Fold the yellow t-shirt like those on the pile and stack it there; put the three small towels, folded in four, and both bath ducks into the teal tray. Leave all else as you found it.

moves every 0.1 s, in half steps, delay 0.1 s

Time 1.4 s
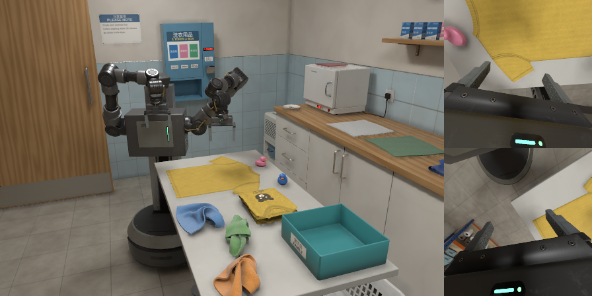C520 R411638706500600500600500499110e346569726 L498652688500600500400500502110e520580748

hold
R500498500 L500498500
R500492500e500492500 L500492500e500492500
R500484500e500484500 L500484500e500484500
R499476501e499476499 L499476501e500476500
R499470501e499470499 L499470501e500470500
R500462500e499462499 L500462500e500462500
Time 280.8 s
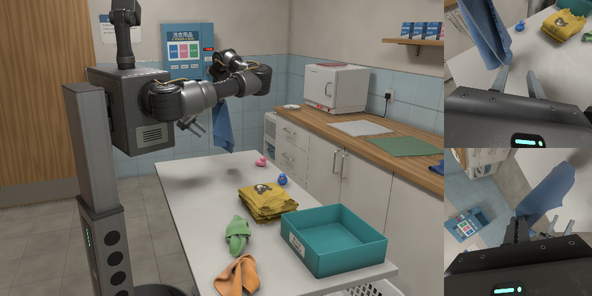C520 R498595671503571571486570430004e532555574 L475635664577559476457520412038e370578716

L513486501484476490500e497514497
L511486503484476490500
L510486501487478490500
L507488501487480490500
L507488501489482492500
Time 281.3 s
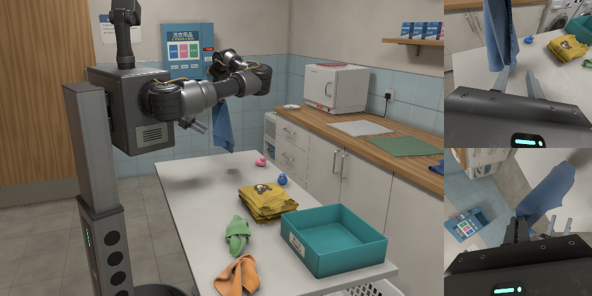C520 R498595671503571571486570430004e532555574 L477632665585550485477510403035e369582715

L507490501490484493500
L507490501490486493500
L507492501491488494500
L506494500493490496500
L504496499494492497500
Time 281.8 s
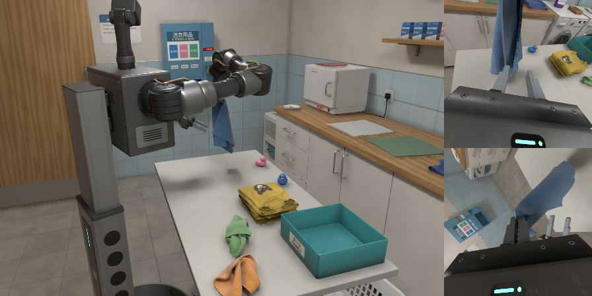C520 R498595671503571571486570430004e532555574 L479629665589544492489503401035e369587715

L503496500497494497500
hold
hold
hold
L508504500
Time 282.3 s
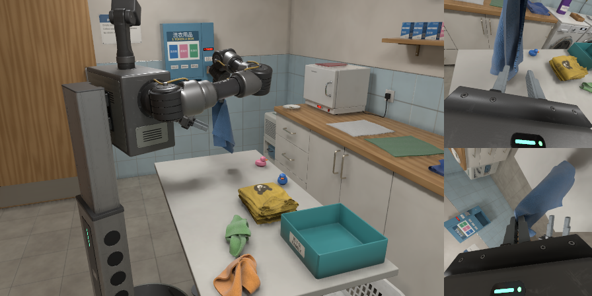C520 R498595671503571571486570430004e532555574 L480628665590542495494500400035e370588714

L517508500500500500497
L530514498
L537518499
L541520501
L541518501
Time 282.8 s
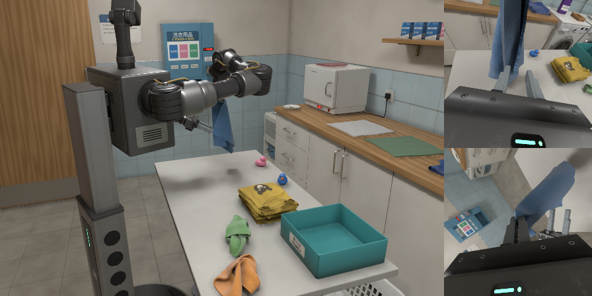C520 R498595671503571571486570430004e532555574 L485631665590542495494500400032e374591714

L534514500
L525510500
L514506500e516498501
hold
hold
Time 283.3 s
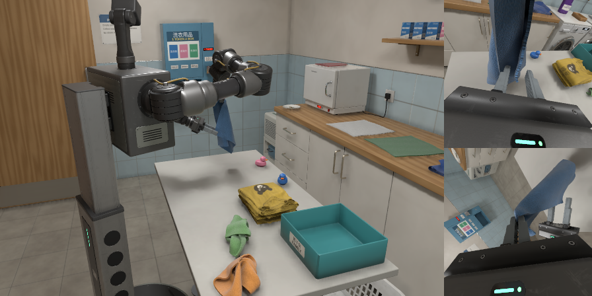C520 R498595671503571571486570430004e532555574 L492634665590542495494500400032e381593713

L499500499500500500468
hold
hold
hold
hold
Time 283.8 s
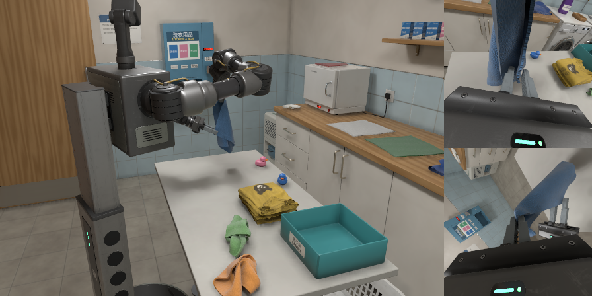C520 R498595671503571571486570430004e532555574 L492634665591542495494500400009e382593713

hold
hold
hold
hold
hold
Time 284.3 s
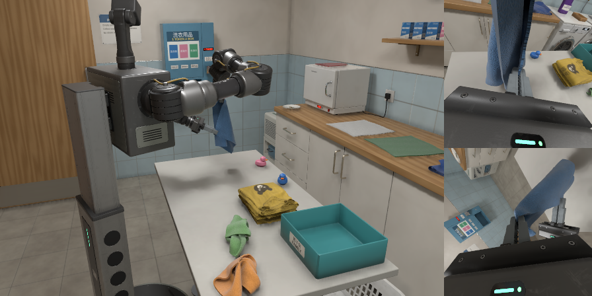C520 R498595671503571571486570430004e532555574 L492634665591542495494500400003e382593713

hold
hold
hold
hold
hold
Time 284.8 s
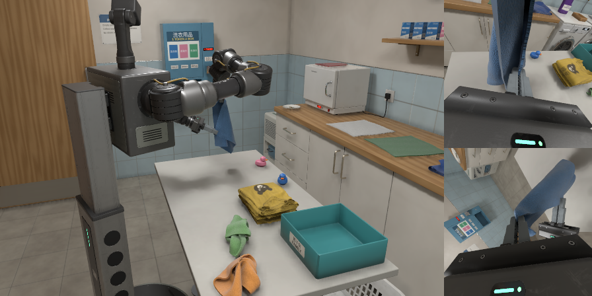C520 R498595671503571571486570430004e532555574 L492634665591542495494500400003e382593713

hold
hold
hold
hold
hold
hold
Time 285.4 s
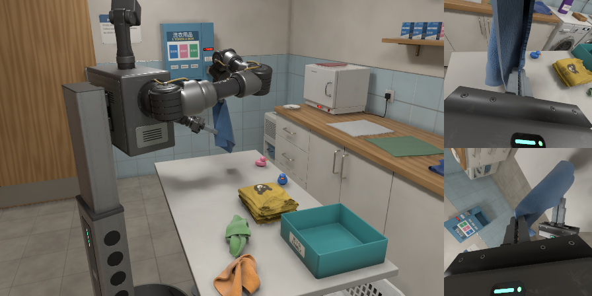C520 R498595671503571571486570430004e532555574 L492634665591542495494500400003e382593713

hold
hold
hold
hold
hold
R506500491499500501500 L500496500500502503500
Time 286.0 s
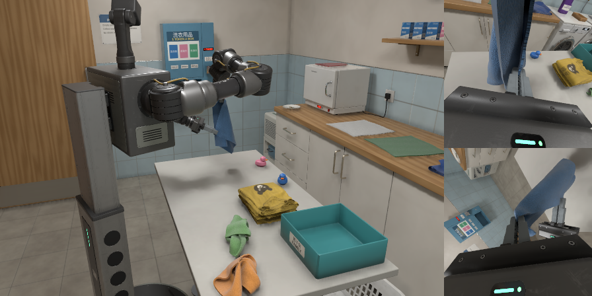C520 R498595671503571571486570430004e532555574 L492634665591542495494500400003e382593713

R508500483500502503500 L497492503503504506500
R515500473 L496486504503506508500
R516500466500502506500 L494484503503508511500
R521500462500504506500 L493478504504510513500
R519500457500504506500 L492476506507510515500
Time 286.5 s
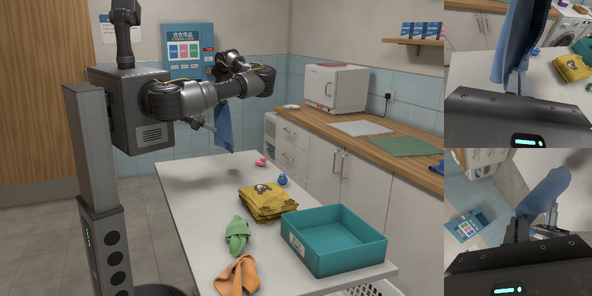C520 R501595666502571571484570430004e535556570 L491632666588547492490502401003e382587715

R521502453500504506500 L490474507507512518500
R522502452499506507500 L489474506507514521500
R522504452500506508500 L492472506507514521500
R518504453500506508500 L493470504509514523500
R516506455500506511500 L494468503509516523500
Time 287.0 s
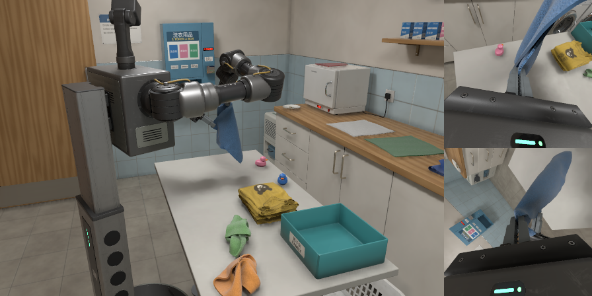C520 R506595655501571571477569431004e541558561 L489625668579560487479505402003e385572717

R514508457500506514500 L493468502510516524500
R509516459500508517500 L494466500512518522500
R505526460500508520500 L496466499514520522500
R502536460500508523500 L497466497516520521500e539432488
R499542463502510524500 L499466496516520521500
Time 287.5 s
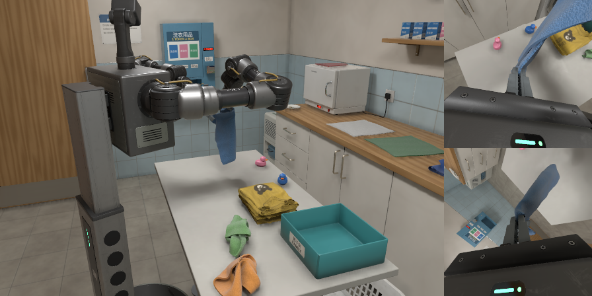C520 R508599645496570571465566433004e546563550 L487618668564575483464510407003e393557716

R495546468502510524500 L500466497516520521500
R493546476503508523500 L501466496516520521500
R490542485500508523500 L500466497516520521500
R487540493500508523500 L499466496516520521500
R487536499500508523500 L500466494514520520500
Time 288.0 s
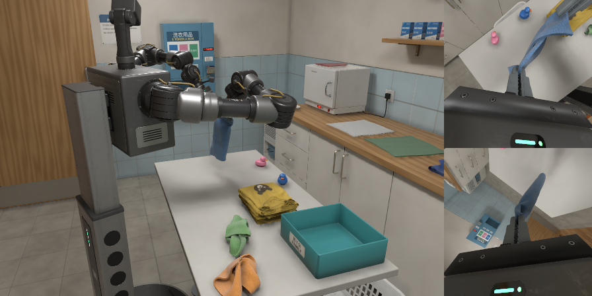C520 R506610639488568573448558437004e548577540 L487609667547587485447514416003e403542712

R487538502499506521500 L501468496514518520500
R486534506499506521500 L503468494513518518500
R483534509499506521500 L501468493513518518500
R483532512499506518500 L503470491512518517500
R485530513499506518500e492530500 L504470490510518515500
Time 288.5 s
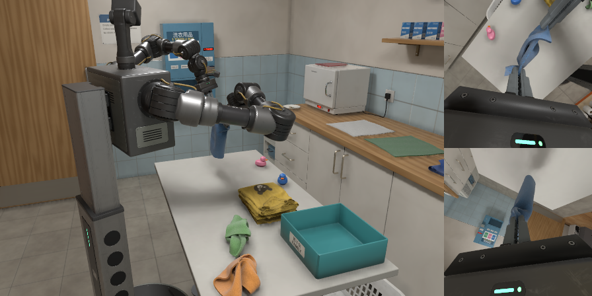C520 R503618640480565574435547441004e546587537 L488602666531594489433513427003e413531705

R486528514499506516500e492524503 L505472489509516514500
R485528516499504516500 L504474487507514513500
R486526514499504513500 L504476487507512513500e526460464
R487524513497504511500 L504478490507510510500e521458464
R490520513497504509500 L506478491504508507500e512460467
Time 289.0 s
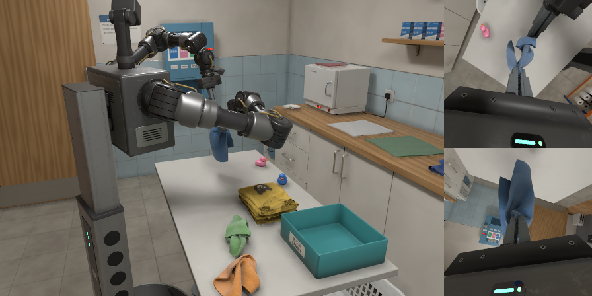C520 R499624644474561575427539443004e544594538 L489597663518598492423510437003e421522697

R492520509496502504531 L504480493504506504500e508468474
R496516504 L501486499501504501500
L499488501
hold
R499500501
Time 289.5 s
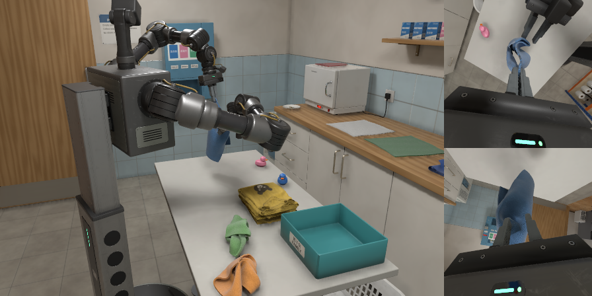C520 R498627646473561574425536444035e542597540 L490593662515599494421509440003e423516692

R500500500500500500500
R500500497
R504502487500502503500
R507504476499502507500
R512508462500504511500
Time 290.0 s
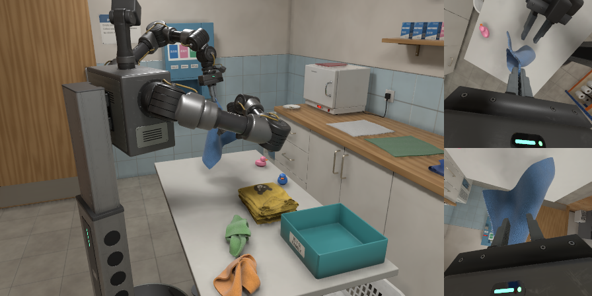C520 R498627645473561574425535444035e542597539 L490594662516599494421509440003e423516692

R516510449500506514500
R520514439497506517500
R523514433499506518500
R523516433497508520500
R522516432497508520500 L500500500
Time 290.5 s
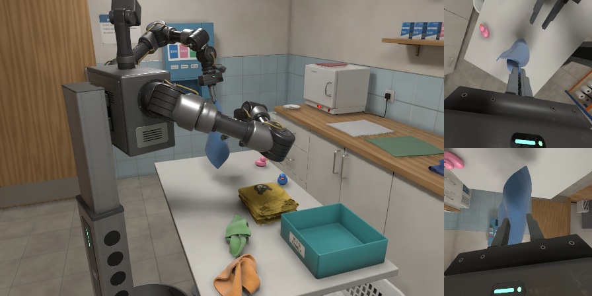C520 R503630631469558575418524448035e543600524 L490594662516599494421509440003e423516692

R522512437499506518500
R519512443499506516500
R515510453499506513500
R511508466499504510500
R505506480
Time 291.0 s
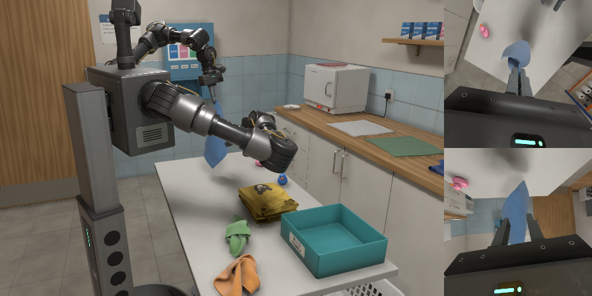C520 R507633618466555577413512453035e542602505 L490594662516599494421509440003e423516692

hold
R500500500
hold
hold
hold
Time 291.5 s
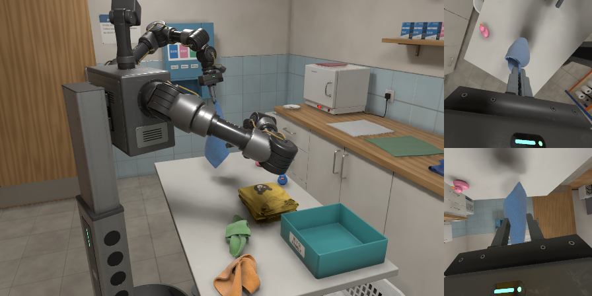C520 R508634616465554576413511453035e541602502 L490594662516599494421509440003e423516692

hold
hold
hold
hold
hold
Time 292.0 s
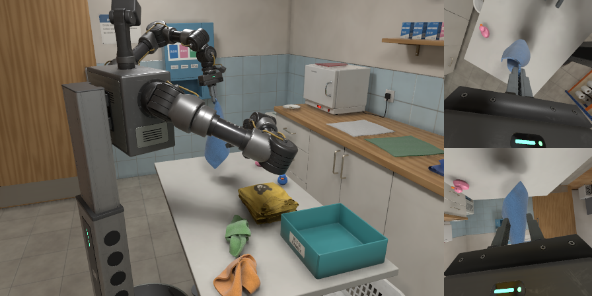C520 R508634616465554576413511453035e541602502 L490594662516599494421509440003e423516692

hold
hold
hold
hold
hold
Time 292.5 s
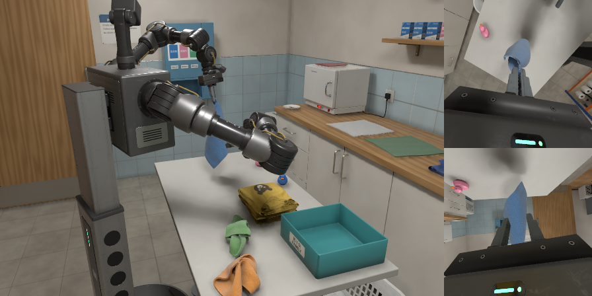C520 R508634616465554576413511453035e541602502 L490594662516599494421509440003e423516692

hold
hold
hold
hold
hold
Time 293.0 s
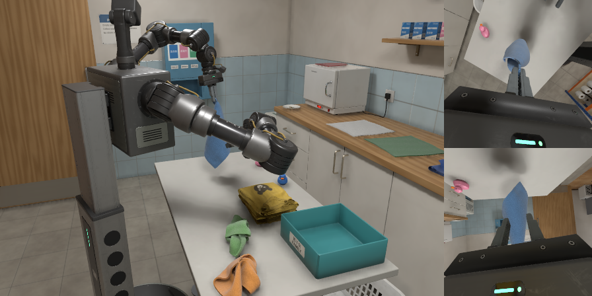C520 R508634616465554576413511453035e541602502 L490594662516599494421509440003e423516692

hold
hold
hold
hold
hold
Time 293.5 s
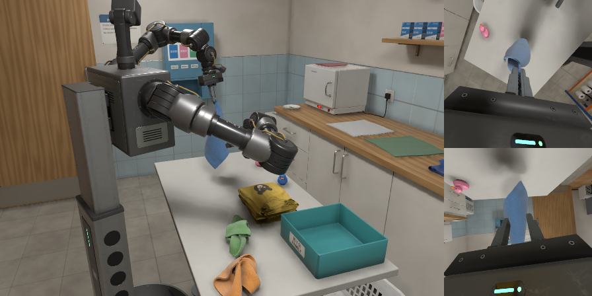C520 R508634616465554576413511453035e541602502 L490594662516599494421509440003e423516692

hold
hold
hold
hold
hold
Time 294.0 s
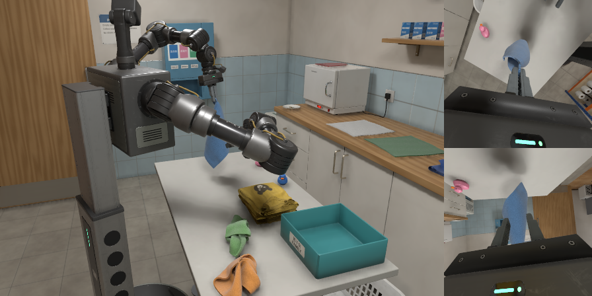C520 R508634616465554576413511453035e541602502 L490594662516599494421509440003e423516692

hold
hold
hold
hold
hold
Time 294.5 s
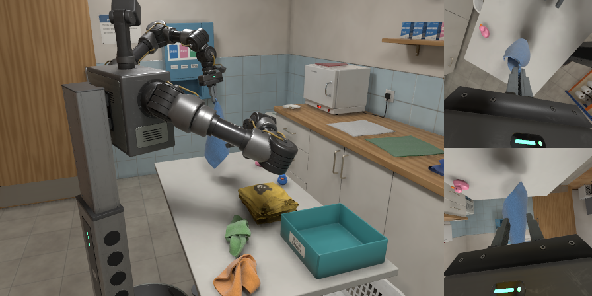C520 R508634616465554576413511453035e541602502 L490594662516599494421509440003e423516692

hold
hold
hold
hold
hold
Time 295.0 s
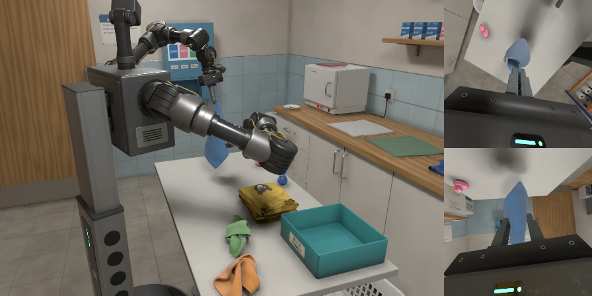C520 R508634616465554576413511453035e541602502 L490594662516599494421509440003e423516692

hold
hold
hold
hold
hold
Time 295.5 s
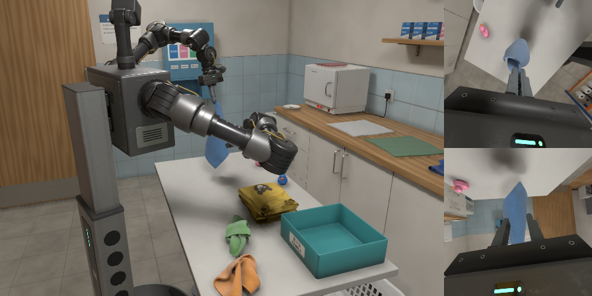C520 R508634616465554576413511453035e541602502 L490594662516599494421509440003e423516692

hold
hold
hold
hold
hold
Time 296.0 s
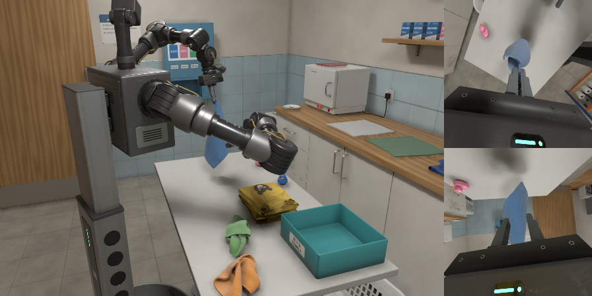C520 R508634616465554576413511453035e541602502 L490594662516599494421509440003e423516692

hold
hold
hold
hold
hold
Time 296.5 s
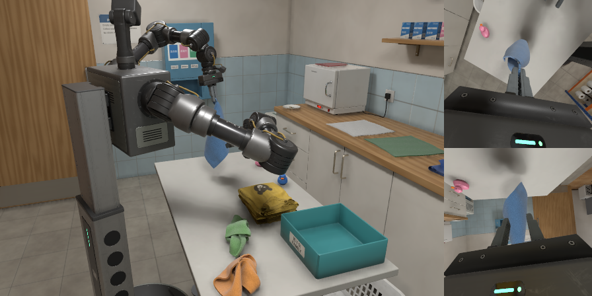C520 R508634616465554576413511453035e541602502 L490594662516599494421509440003e423516692

hold
hold
hold
hold
hold
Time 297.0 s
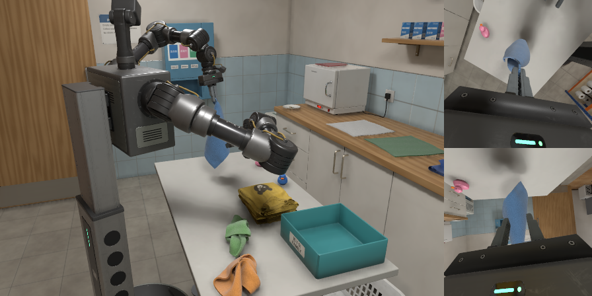C520 R508634616465554576413511453035e541602502 L490594662516599494421509440003e423516692

hold
hold
hold
hold
hold
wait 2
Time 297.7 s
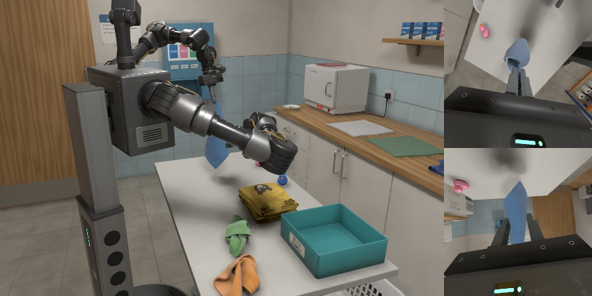C520 R508634616465554576413511453035e541602502 L490594662516599494421509440003e423516692

hold
hold
hold
hold
hold
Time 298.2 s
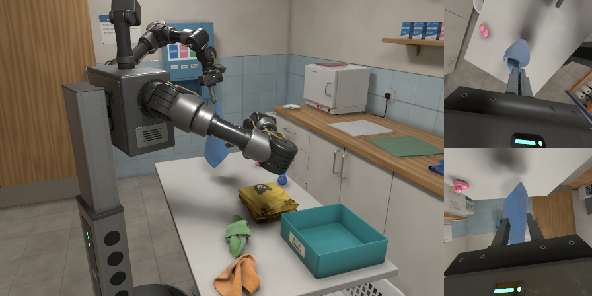C520 R508634616465554576413511453035e541602502 L490594662516599494421509440003e423516692

hold
hold
hold
hold
hold
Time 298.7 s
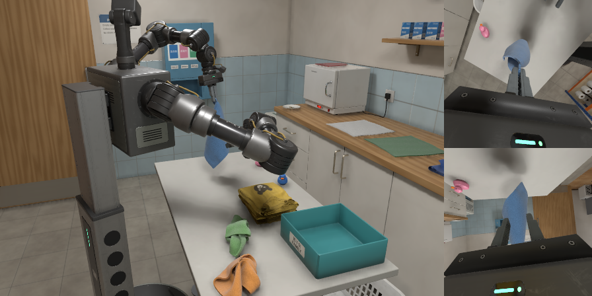C520 R508634616465554576413511453035e541602502 L490594662516599494421509440003e423516692

hold
L500500500500502500500
L500500500500506500500
R499500501 L500500500500510500500
R499500504501498501500 L501500499500514500500
L503498500500518500500
R499498504500498503500 L504498499500524500500
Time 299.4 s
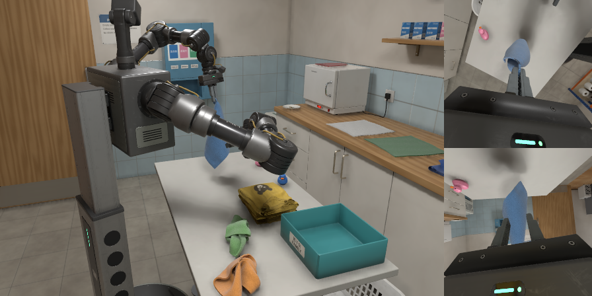C520 R508634617464554576413510452035e541603502 L490594662515599493417509446003e423516692

R499498504499498501500 L504498499500530500500
R497498506499496501500 L506500497500536500500
R497500506501496501500 L506500497500540500500
R497500506501496501500 L506500497500542500500
R499500507501496501500 L504500499500542500500
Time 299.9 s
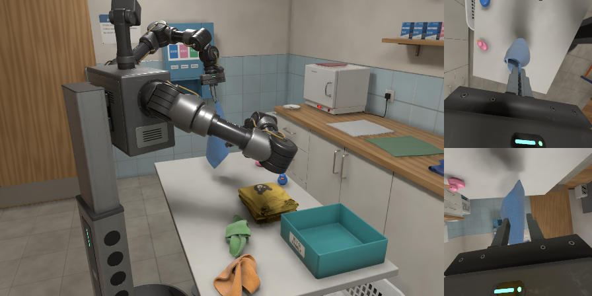C520 R507633618462553576414509450035e541603504 L491594661512599489405509471003e424516691

R499498507500496503500 L504500499500542500500e507490487
R497500509500496503500 L506500500500542500500
R496498507500496503500 L507498498500542500500
R496498507501494501500 L506498497501542499500
R499498507501494501500 L506500497501542499500
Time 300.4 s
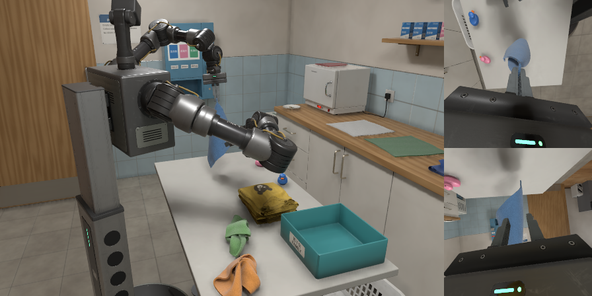C520 R507633620458552574416508447035e542603506 L493594661508599485401508506003e427515688

R497500509500494503500 L504500499500544500500
R496498510500494503500 L506500500500544500500
R496498510500494503500 L507500498500542500500
R499498510500494503500 L506500497500542500500
R497498509500494503500 L506498497500542500500
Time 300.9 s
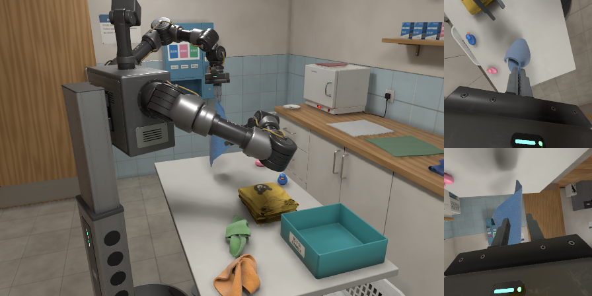C520 R506633622453551572418506443035e542603510 L494594661502599484409509540003e430513685

R497500509501496501500 L504498499500542500500
R496498510501494501500 L504500499500544500500
R496498510500494503500 L506500497500544500500
R497498511500494503500 L506500497500542500500
R496500510501494504500 L507500498500542500500e517484469
